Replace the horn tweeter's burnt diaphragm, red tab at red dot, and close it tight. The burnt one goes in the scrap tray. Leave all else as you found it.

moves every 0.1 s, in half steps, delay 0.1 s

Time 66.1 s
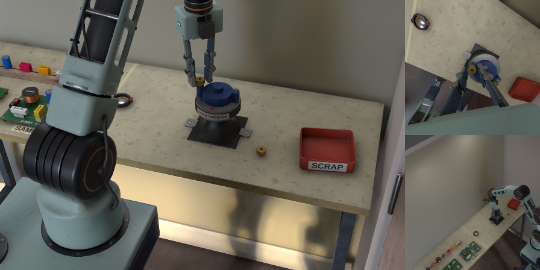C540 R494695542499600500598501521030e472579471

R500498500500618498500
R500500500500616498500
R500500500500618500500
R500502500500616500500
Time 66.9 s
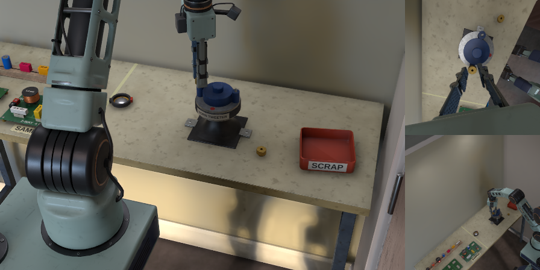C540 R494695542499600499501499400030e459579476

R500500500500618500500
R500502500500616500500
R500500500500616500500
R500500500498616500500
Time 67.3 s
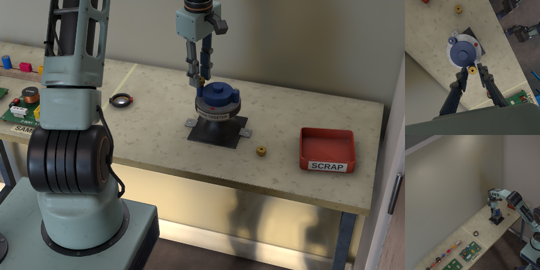C540 R494695542499600500423499436030e453581478

R500500500498616500500
R500500500498618498500
R500500500500608498500
R498502500500566500500
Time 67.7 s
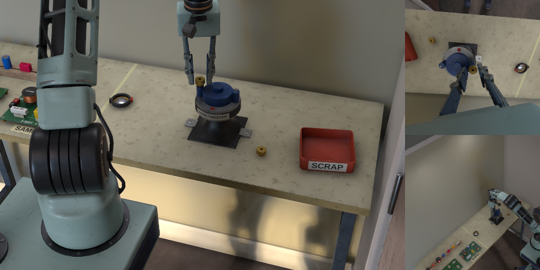C540 R494695542500600500401500517030e446584481

R500500500500524500500
hold
hold
R500500500500488500487
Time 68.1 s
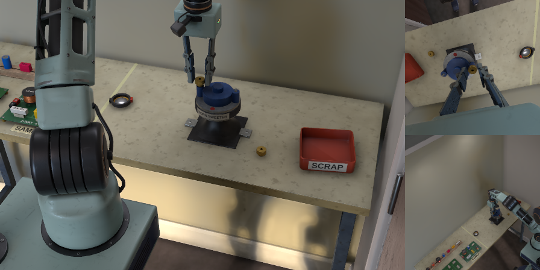C540 R494695542500600500404500527030e445584482

R500500500500470500500
R502500498500434500500
R500500500500402500500
R500500500500388500500
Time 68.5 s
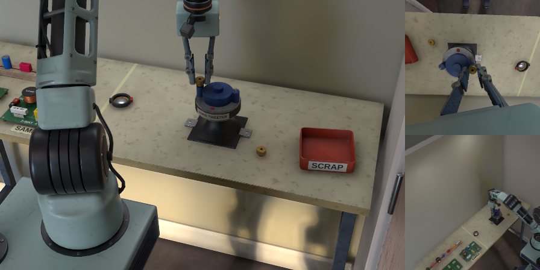C540 R494695542500600500400499492023e447583481

R500500500500382500500
R500500500500382500492
R500500500500382502500
R500500498500384502500
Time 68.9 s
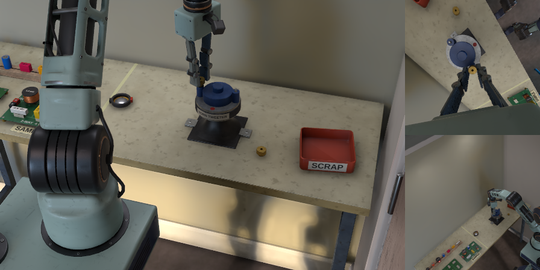C540 R494695542500600499453499412023e455580477

R500500498500384502500
R500500498500384502500
R500500498500384502500
R500500498500382502500
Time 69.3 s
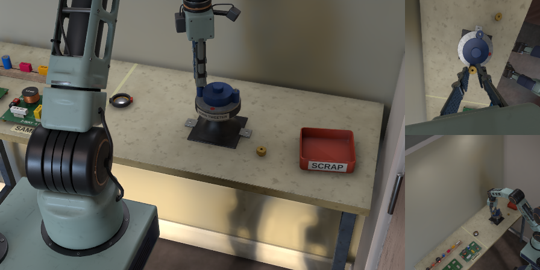C540 R494695542500600500527500404023e460579475

R500500498500382502500
R500500498500384502500
R500500498500382502500
R500500498500384502500
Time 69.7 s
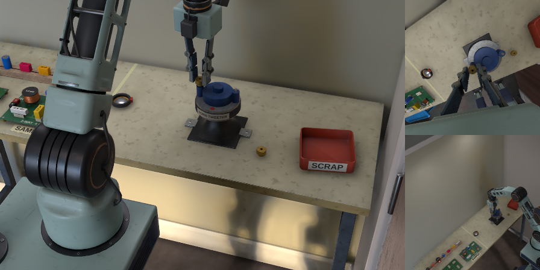C540 R494695542500600500596500471023e468578472

R500500498500384502500
R500500498500384502500
R500500498500380502500
R500500498500382500500
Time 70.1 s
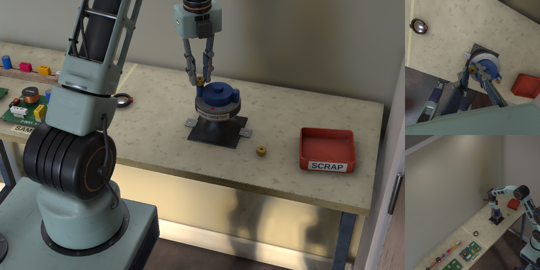C540 R494695542500600500583500556023e475579469

R500500498500382500500
R500500498500382502500
R500500498500384502500
R500500498500382500500
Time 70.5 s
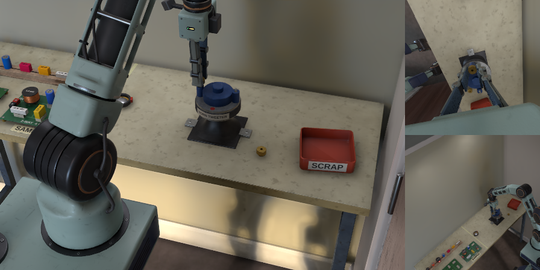C540 R494694542499600500509500600023e482580467

R500500498500384500500
R500502498498382500500
R500502498498382500500e540518490
R500502498500382500500
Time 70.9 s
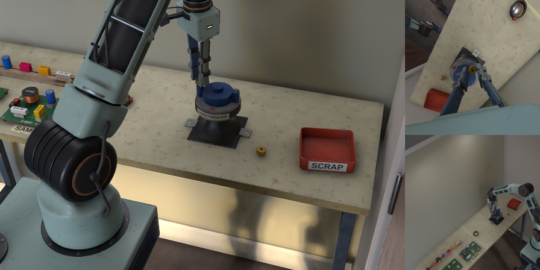C540 R494694542500600500429500571023e489583465

R500502498500390502500
R500502500498432500500
hold
R500502500500496500500
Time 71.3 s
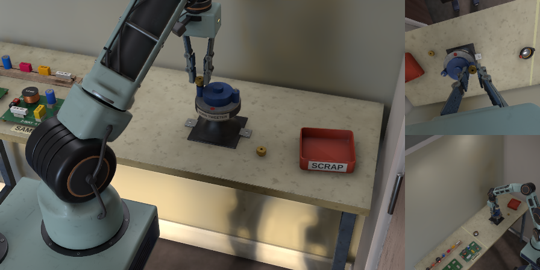C540 R494694542499600500403499525023e494585463

hold
hold
R500502498500512500510
R500502498500530500507
